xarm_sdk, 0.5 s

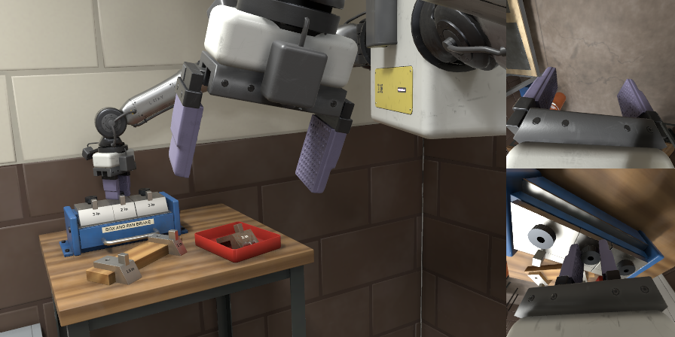R 659 -355 113, 0 0 -100, -43 -90 0, 27. L 328 452 310, 28 -16 -95, -93 -30 -23, 94. Base. Camera 327 812 371, 0 -98 -18, -100 1 -5
right.set_servo_cartesian([658.5, -354.7, 112.7, 180.0, 0.1, -25.3])
right.set_gripper_position(243)
left.set_servo_cartesian([328.1, 451.5, 309.9, -166.4, -13.5, -75.5])
left.set_gripper_position(850)
base.move(0.0, 0.0, 0.0)

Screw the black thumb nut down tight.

right.set_servo_cartesian([657.1, -354.1, 111.6, 180.0, 0.0, -86.9])
right.set_gripper_position(209)
left.set_servo_cartesian([327.7, 451.6, 310.0, -166.5, -13.5, -75.5])
base.move(-0.1, 0.0, 0.0)
